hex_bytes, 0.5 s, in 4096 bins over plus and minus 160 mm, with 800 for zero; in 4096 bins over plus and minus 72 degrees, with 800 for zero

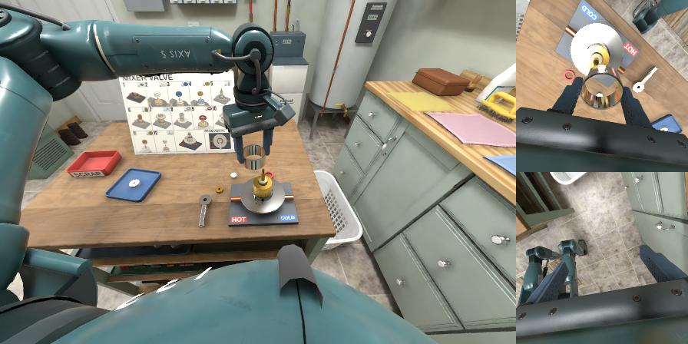R 480 214 123, 0 100 0, 99 0 -17, 110. L -10 271 327, 0 100 -1, -90 -1 -44, 58. Base. Head 10 46. Camera 469, 0 72 70, 100 0 0

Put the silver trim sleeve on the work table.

800800800800800800000454AB8ADB7F87FD83B8F7800800800800800
